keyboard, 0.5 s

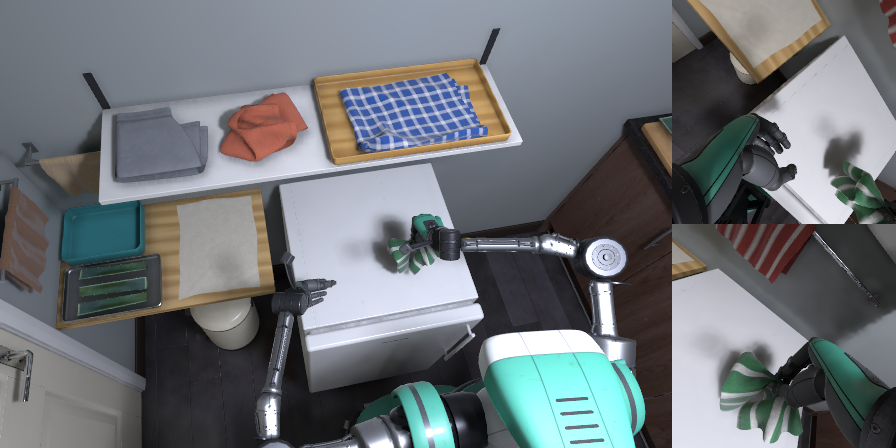R 277 1187 588, 0 100 4, -19 -4 98, 1, tips 16 34 125, 21 51 126, 4 51 125, -13 47 121, -28 49 109. L 22 1184 449, 78 49 38, 60 -76 -25, 24, tips 15 -27 124, 21 -66 125, 4 -66 125, -12 -67 121, -27 -69 109. Base. Camera 1360, 4 88 47, 100 -4 0

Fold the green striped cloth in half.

R> a7 f1 w28 i8 j2 x1
